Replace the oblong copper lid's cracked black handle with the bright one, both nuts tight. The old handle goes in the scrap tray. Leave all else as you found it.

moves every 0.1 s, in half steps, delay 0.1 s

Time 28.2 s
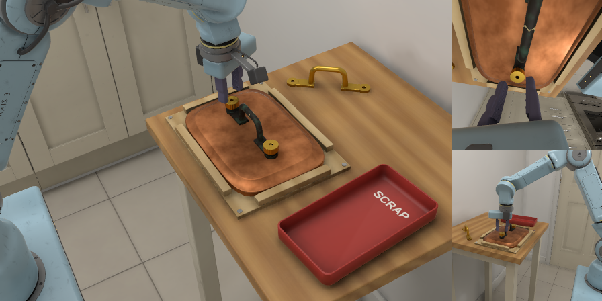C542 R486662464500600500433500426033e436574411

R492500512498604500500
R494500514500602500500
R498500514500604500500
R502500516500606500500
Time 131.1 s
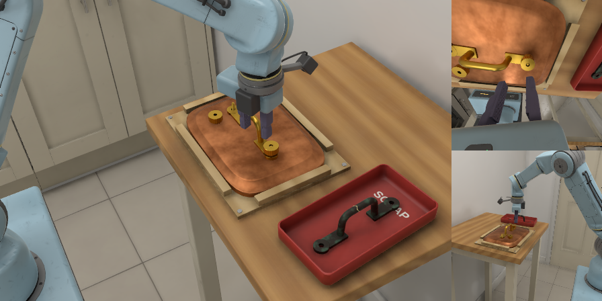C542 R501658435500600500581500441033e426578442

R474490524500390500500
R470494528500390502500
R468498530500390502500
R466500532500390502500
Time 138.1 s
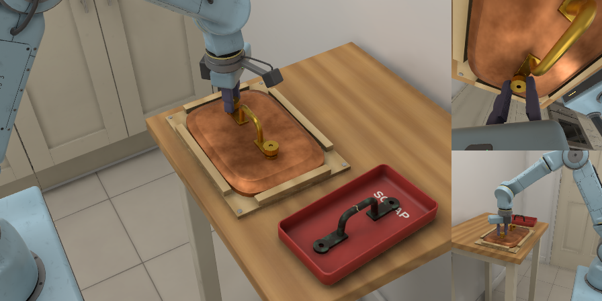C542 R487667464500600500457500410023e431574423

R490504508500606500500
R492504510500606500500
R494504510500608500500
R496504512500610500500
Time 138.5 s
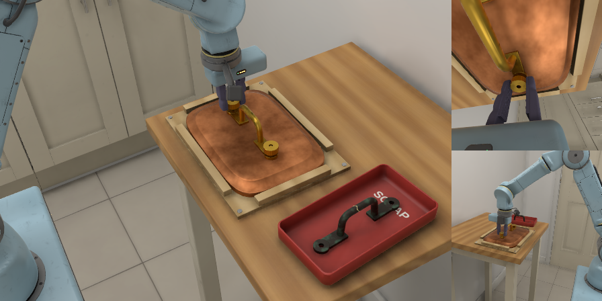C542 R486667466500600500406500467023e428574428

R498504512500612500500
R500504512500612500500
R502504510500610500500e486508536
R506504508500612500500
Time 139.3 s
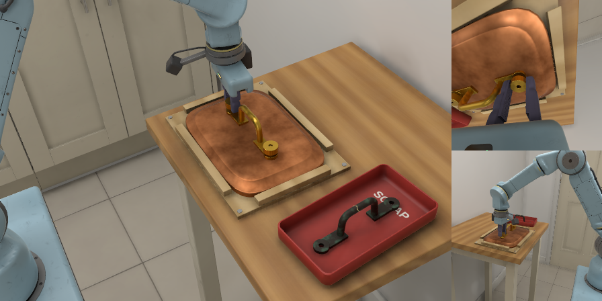C542 R488667470500600500477500597023e423577442

R510502498500616498500
R508502496500616500500
R508502494500618500500e486520542
R506502492500618500500e484522544
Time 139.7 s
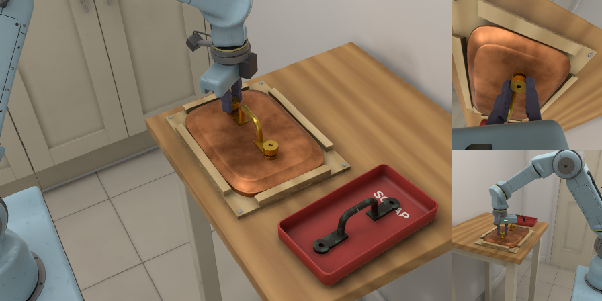C542 R490667469500600500560500580023e421579449

R504502490500618498500e484520542
R502502488500618498500e482520542
R498502488500616498500
R496502488500616498500
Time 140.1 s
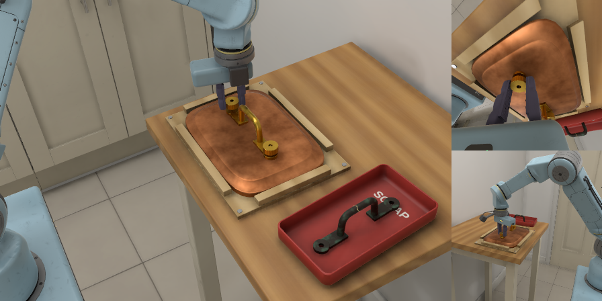C542 R491668467499600500600501504023e418584458

R494502488500618498500
R492500490500618498500
R490500492500618498500
R488500494498618498500
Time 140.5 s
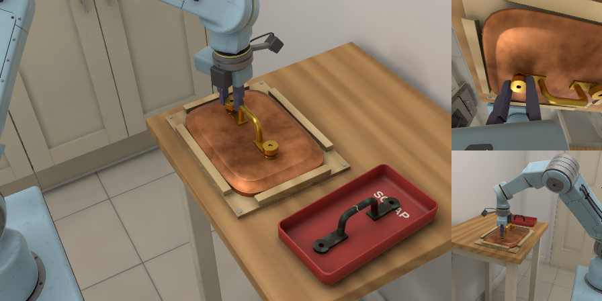C542 R490668465499600500568501426023e414590467

R488500496498610498500
R490500498498590498500
R494500498498568498500
R496500498498536498500
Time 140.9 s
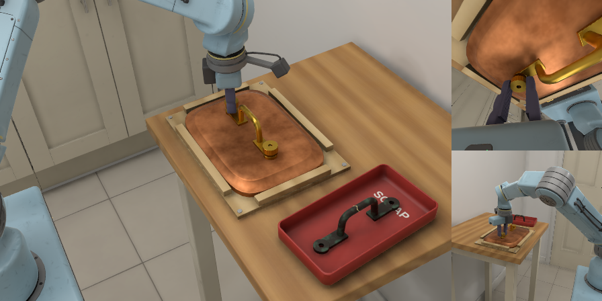C542 R488668464499600501494501400023e410599478

R500500498498510498510
R500500498498500500509
hold
hold
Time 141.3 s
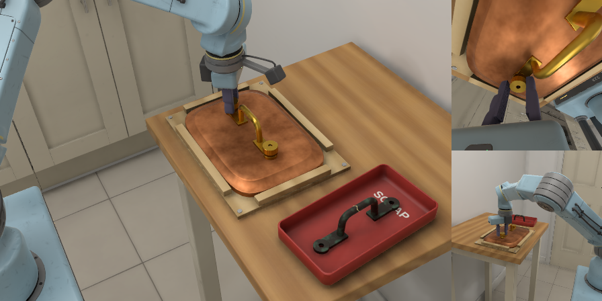C542 R488668464500600500478500402033e409602480

R500496500
R500484496
R498476494
R498484496
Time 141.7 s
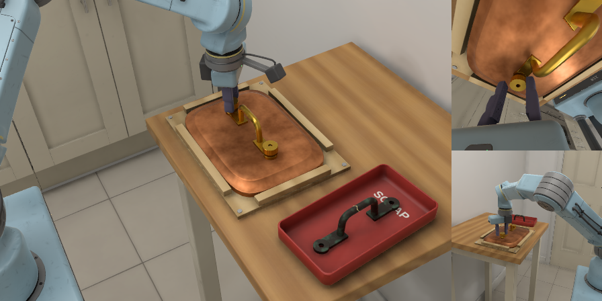C542 R488666464500600500479500402033e409601479

hold
hold
R506494500500466500500
R512488500500430500500
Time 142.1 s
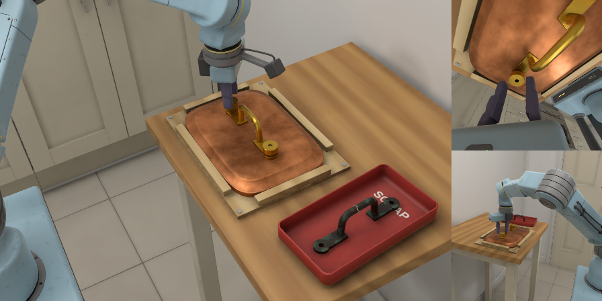C542 R487664463500600500479500402033e409600478

R516488502500406500500
R516494506500392502500
R514496508500388502500
R512498510500386502500
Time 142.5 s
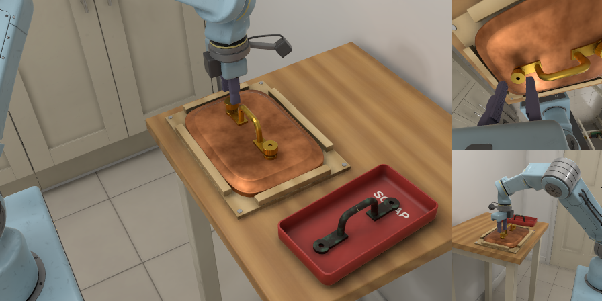C542 R490662464500600500543500410033e412591469

R510500512500386502500
R508500514500384502500
R504500514500386500500
R500500516500388500500e512482466
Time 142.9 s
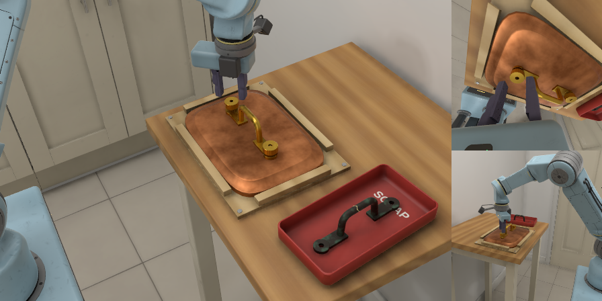C542 R492662466500600499597500475033e417584458

R496500516500386502500e512486468
R494500516500386502500e512486468
R492500512500388502500
R488500510500388502500
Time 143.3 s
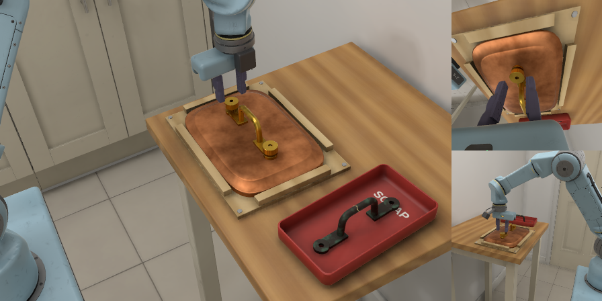C542 R492662469500600500582500558033e419580451

R486500506500388500500
R484500504500386500500
R484500502500386502500
R484500498500386502500
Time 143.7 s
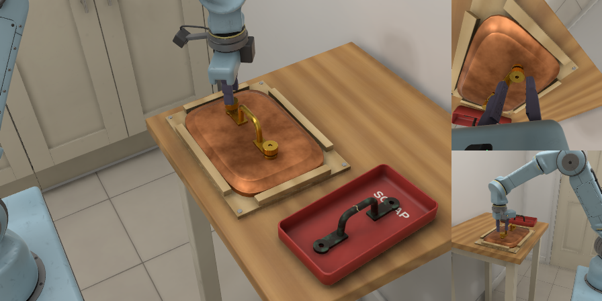C542 R489662471500600500510500600033e421576443

R486500494500388500500
R488500492500388500500
R490500490500388500500
R492500488500390500500e502492476
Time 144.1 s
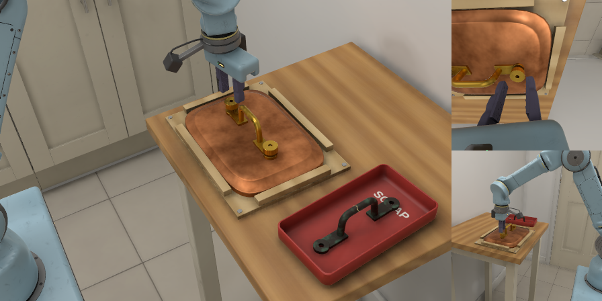C542 R486662470500600500431500572033e423574436

R494500486500394500500
R496502486500396500500
R502500484500396500500
R504498486500396500500
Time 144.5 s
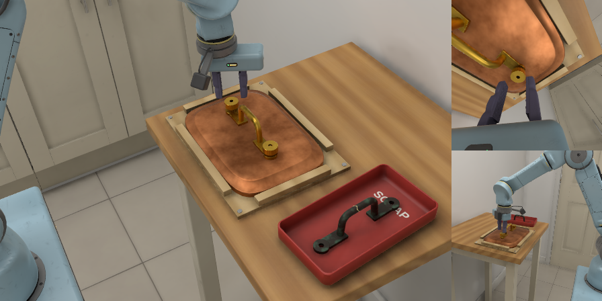C542 R484662467500600500400500499033e424572430

R506500486500396502500
R508500488500398500500
R510502490500396500500
R512502494500398500500
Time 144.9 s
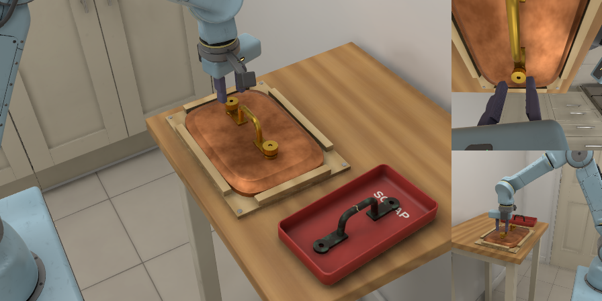C542 R486662464500600500430500428033e427572424

R514504496500398500500
R514506498500406500500
R512508498500422502500
R506506500500456502500
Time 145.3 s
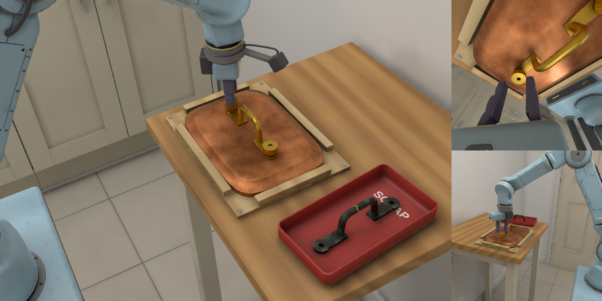C542 R488663463500600500498500400033e431573420

R500502500500486500500
hold
hold
R498512498e500500508
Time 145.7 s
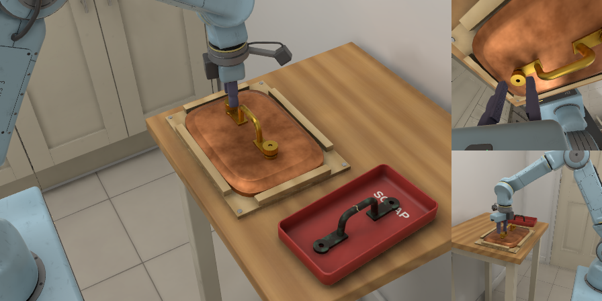C542 R489664463500600500518500402033e433574419

R498524498
R498522502
R498514506500500500482
R498508506
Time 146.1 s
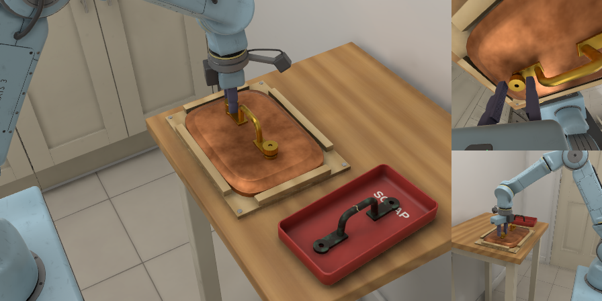C542 R489667463500600500518500402033e434575421

R500504502
hold
hold
hold
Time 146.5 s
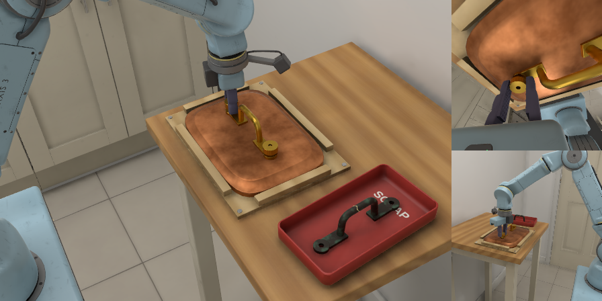C542 R489668464500600500518500402025e434575421

R500500500500506500500
R496500500500534500500
R494500500500566500500
R492502502500588500500
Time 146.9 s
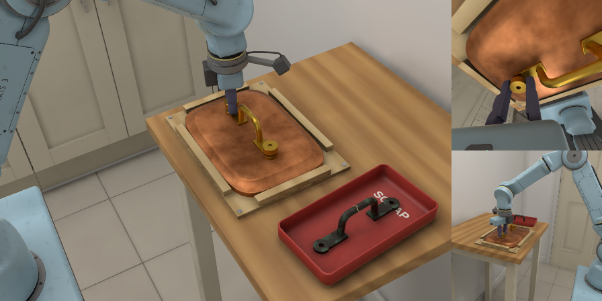C542 R488668464500600500507500400024e433575422

R490502504500598500500
R492502506500604500500
R492502508500606500500
R494502508500604500500
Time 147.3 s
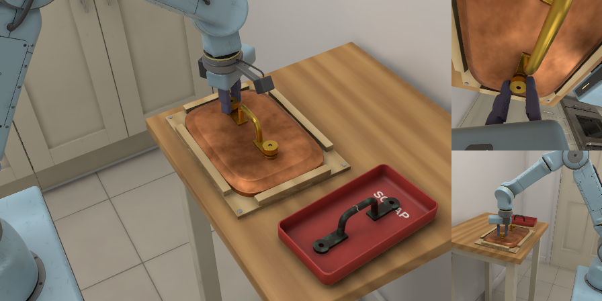C542 R486668465500600500440500420024e430574426

R496502510500604500500
R498502510500606498500
R500502512500608498500
R502502512500610500500e484506536
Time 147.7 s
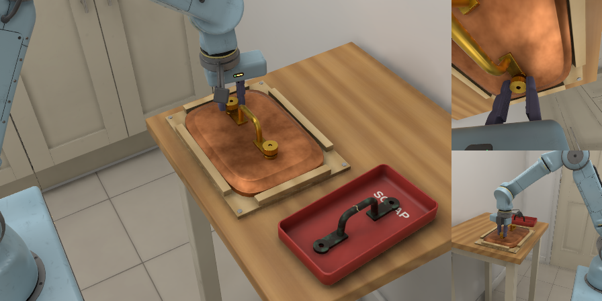C542 R485668467500600500401500487024e427574431

R504502510500610500500
R506502510498610500500
R508502508498614500500
R510500506500614498500
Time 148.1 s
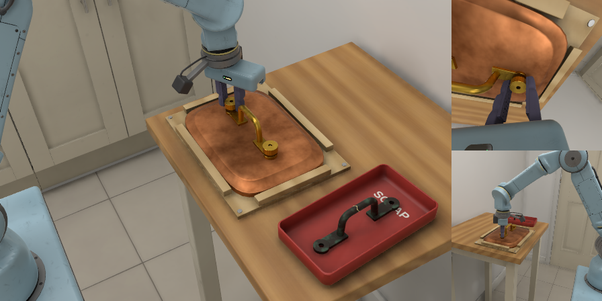C542 R486668469500600500424500565024e424575438

R512500504500616498500
R512500502500616500500
R512500500500616500500
R512500496498616498500e486518544
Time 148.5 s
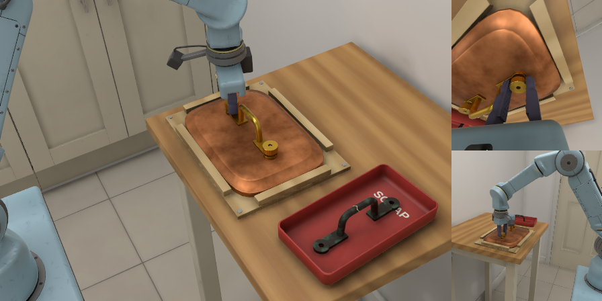C542 R488668470500600500500500600024e422578445

R510500494500616498500e486520544
R508500492500614500500
R508500490500614500500
R506500490500614498500
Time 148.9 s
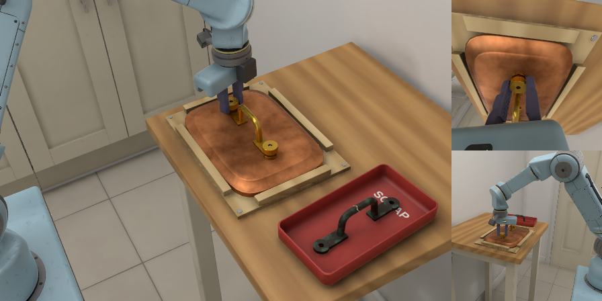C542 R491668469500600500577500563024e419582454

R502500488500614498500
R500500488500616498500
R498500488500616498500
R496500490500614498500e480538552
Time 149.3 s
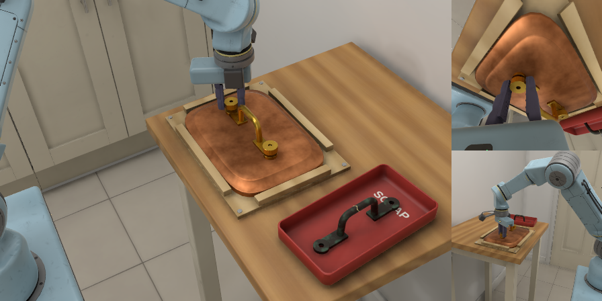C542 R491668466499600500598501482024e416587463

R494500490500616498500
R492500492498616498500
R490500494498614498500
R490500496498608498500
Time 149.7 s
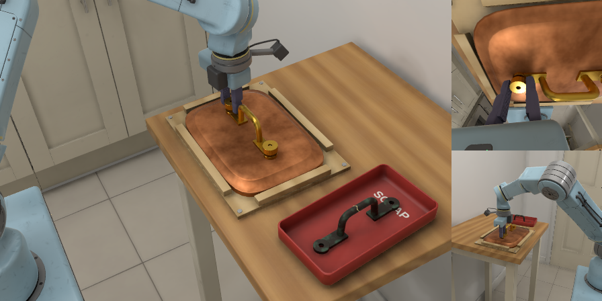C542 R490668465499600501549501413024e412596474

R490500498498590498500
R492500500498568498500
R496500500498534498500
R500500498498510500510
